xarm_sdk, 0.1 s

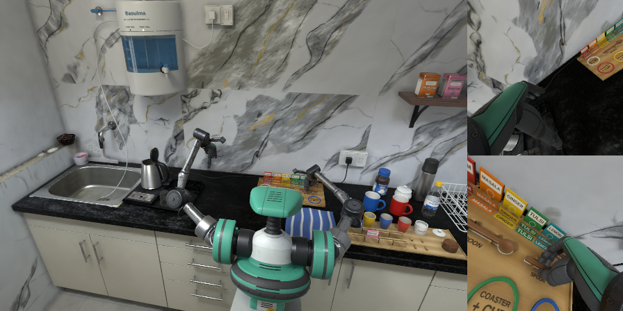R 744 -175 28, 0 0 -100, 100 -4 0, 8, tips 15 36 125, 24 58 126, 6 59 125, -10 42 57, -22 41 52. L 491 365 308, 0 0 -100, -100 0 0, 96, tips 15 12 123, 21 -106 124, 4 -106 125, -13 -107 122, -28 -104 102. Base. Camera -796 -23 1010, 88 18 -45, 20 -98 -1
right.set_servo_cartesian([743.7, -175.2, 27.8, -179.9, -0.3, 87.8])
right.set_gripper_position(71)
right.move_thumb(14.8, 35.7, 124.5)
right.move_index(24.2, 58.4, 126.1)
right.move_middle(6.2, 59.0, 125.3)
right.move_ring(-9.7, 41.7, 57.4)
right.move_little(-21.8, 41.1, 52.0)
left.set_servo_cartesian([490.8, 365.2, 307.6, -180.0, 0.0, -90.0])
left.set_gripper_position(850)
left.move_thumb(15.1, 12.0, 123.1)
left.move_index(21.1, -105.7, 124.2)
left.move_middle(4.0, -106.2, 125.3)
left.move_ring(-12.5, -106.9, 121.5)
left.move_little(-28.1, -104.4, 102.2)
base.move(0.0, 0.0, 0.0)

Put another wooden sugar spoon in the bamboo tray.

right.set_servo_cartesian([743.7, -175.2, 28.0, -179.9, -0.3, 87.8])
right.set_gripper_position(89)
right.move_thumb(14.8, 35.1, 124.5)
right.move_index(24.2, 60.4, 126.1)
right.move_middle(6.4, 59.8, 125.0)
right.move_ring(-9.8, 41.8, 57.3)
right.move_little(-21.2, 40.3, 52.6)
left.set_servo_cartesian([490.6, 365.3, 307.6, -180.0, 0.0, -90.0])
base.move(0.0, 0.1, 0.0)
